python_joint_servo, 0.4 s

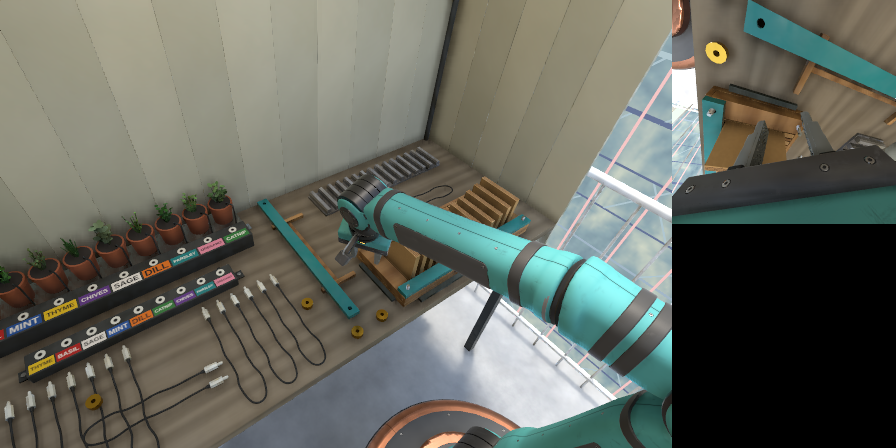R joints -19 -15 122 -15 67 66, 509 95 101, 20 -18 -96, 67 74 0, 46. Base. Camera -26 397 805, 66 -27 -70, -36 -93 3
arm.servo_j([-0.323, -0.268, 2.122, -0.258, 1.166, 1.147])
arm.gripper.move(0.046)
base.move(0.000, 0.000, 0.000)

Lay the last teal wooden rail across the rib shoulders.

arm.servo_j([-0.358, -0.203, 2.078, -0.248, 1.056, 0.870])
